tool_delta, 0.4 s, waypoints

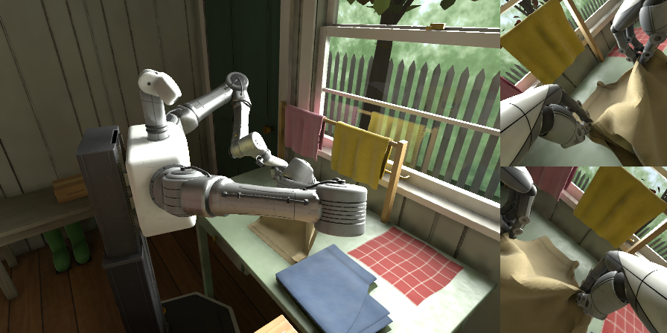R 218 663 922, 2 100 2, 77 -3 64, 0, tips 19 50 131, 20 65 136, 6 62 134, -12 58 132. L 111 662 1082, 3 100 1, -97 3 -24, 0, tips 20 -57 130, 28 -66 137, 5 -48 130, -11 -52 131. Base. Camera 1598, -1 46 89, 100 2 0

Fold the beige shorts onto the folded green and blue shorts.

R497501452500500500500t503528484i502474488m500490496r500500500 L500499451500500500501t503474483i493530487m500501500r500500500 B500500500
